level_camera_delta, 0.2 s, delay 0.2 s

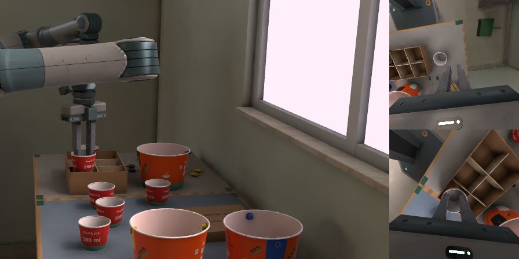R -308 457 1691, 0 100 0, 70 0 71, 32. L -359 334 2058, 0 100 0, -26 0 97, 18. Base. Camera 557, 1 21 98, 100 -5 0

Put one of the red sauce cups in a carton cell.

R500550499500500500502 L500500500500500500500 B500500500
